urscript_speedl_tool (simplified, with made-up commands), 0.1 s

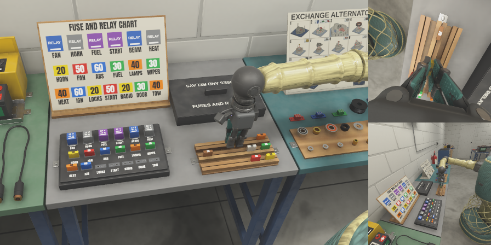R 206 866 781, 0 100 0, -20 0 98, 8. Base. Camera 1747, 4 71 70, 100 -6 0

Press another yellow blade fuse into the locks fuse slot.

speedl(in_tool([0.267, 0.001, -0.044, 0.00, 0.00, 0.00]), a=5)
rq_move(255)
set_base([0.000, 0.000, 0.00])
